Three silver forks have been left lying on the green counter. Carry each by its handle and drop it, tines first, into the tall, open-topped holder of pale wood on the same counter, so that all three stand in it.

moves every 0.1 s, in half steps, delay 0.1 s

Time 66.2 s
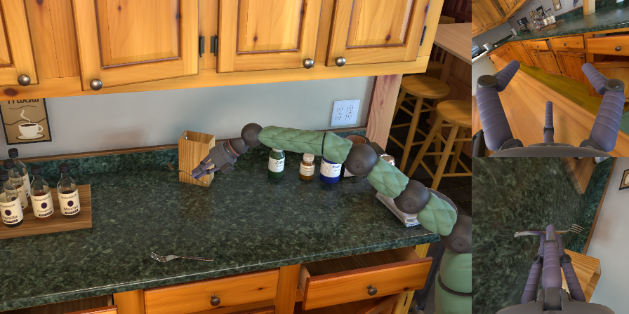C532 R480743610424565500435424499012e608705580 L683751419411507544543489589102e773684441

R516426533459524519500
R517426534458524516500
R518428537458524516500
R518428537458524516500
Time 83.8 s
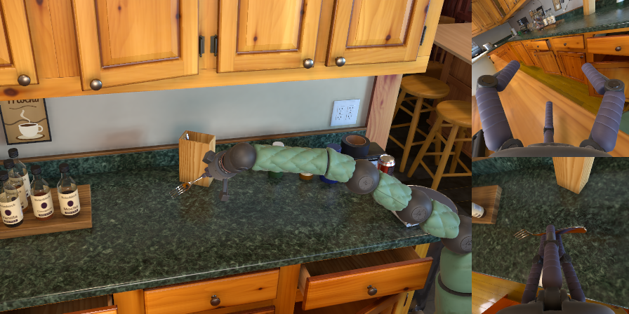C532 R491729592457565563570480568012e604702555 L683751419411507544543489589102e773683442

R511438582546482486500
R511440582546482486500
R511442582547482484500
R510444584547482484500
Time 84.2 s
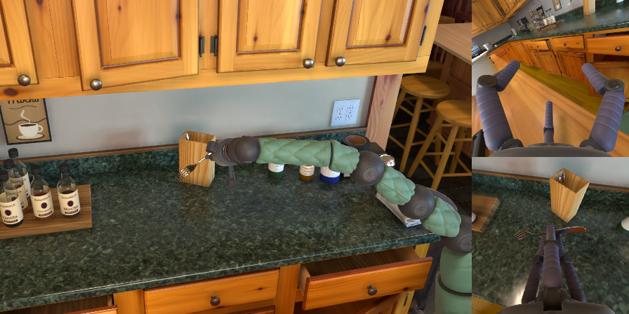C532 R492720604455553572562460568012e607697559 L683751419411507544543489589102e773683442

R508446583546480481500
R508450583544482480500
R506452579543480478500
R506456579543482478500
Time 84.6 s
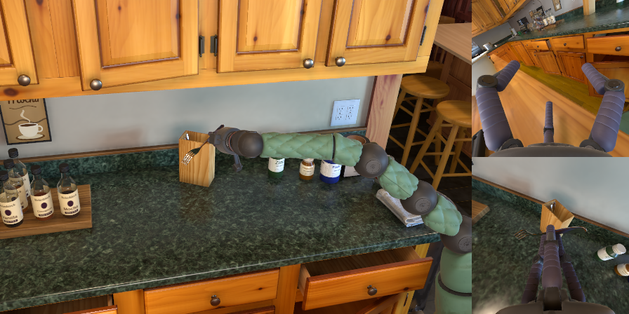C532 R493711618451536579548435559012e610694563 L683751419411507544543489589102e773683441

R503458576543480478500
R503462576542480475500
R500466572540480474500
R499470570537480471500
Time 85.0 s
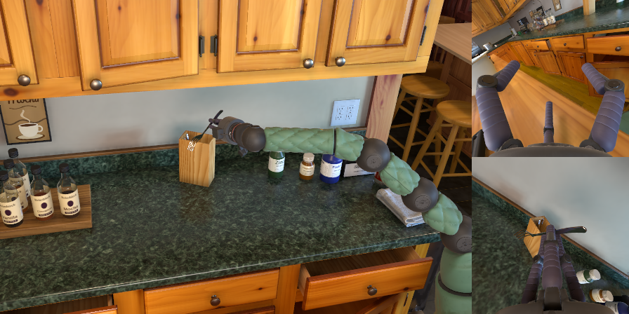C532 R493705631446524581533417546012e612692568 L683751419411507544543489589102e773683441

R497474565536480470500
R496478562535480467500
R496482557533480467500
R493488554529478465500
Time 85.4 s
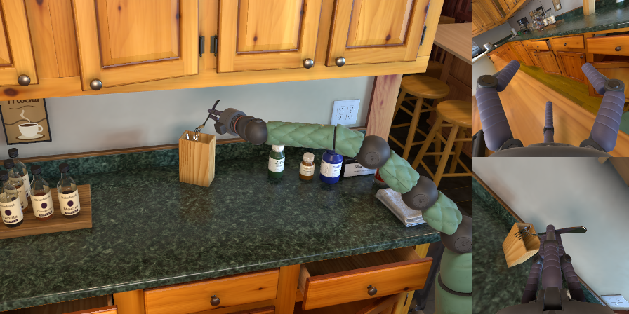C532 R492701641441517579514406530012e613693573 L683751419411507544543489589102e773684441

R490492550523480469500
R490496546519484473500
R491498533512490483500
R495498520507494490500
